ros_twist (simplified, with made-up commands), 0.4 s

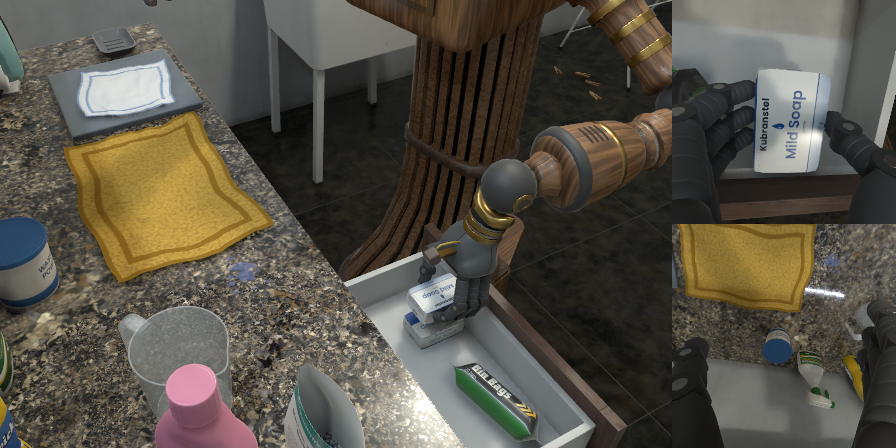R 667 30 1300, 0 0 -100, 0 100 0, 126, tips 0 -75 145, 23 74 147, 0 74 147, -23 74 147. L 437 399 819, 25 -19 -95, -24 -96 13, 55, tips 0 41 145, 23 -30 147, 0 -31 147, -23 -32 147. Camera 1036 821 1625, -49 -55 -67, -74 67 0

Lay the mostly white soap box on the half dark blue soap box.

right_twist: {linear: {x: -0.001, y: 0.000, z: 0.000}, angular: {x: 0.00, y: 0.00, z: 0.00}}
right_gripper: {position: 0.126}
right_thumb: {thumb_x: 0.000, thumb_y: 0.000, thumb_z: 0.000}
right_index: {index_x: 0.000, index_y: 0.000, index_z: 0.000}
right_middle: {middle_x: 0.000, middle_y: 0.000, middle_z: 0.000}
right_ring: {ring_x: 0.000, ring_y: 0.000, ring_z: 0.000}
left_twist: {linear: {x: 0.001, y: 0.002, z: -0.073}, angular: {x: 0.00, y: 0.00, z: 0.00}}
left_gripper: {position: 0.040}
left_thumb: {thumb_x: 0.000, thumb_y: 0.000, thumb_z: 0.000}
left_index: {index_x: 0.000, index_y: 0.000, index_z: 0.000}
left_middle: {middle_x: 0.000, middle_y: 0.000, middle_z: 0.000}
left_ring: {ring_x: 0.000, ring_y: 0.000, ring_z: 0.000}
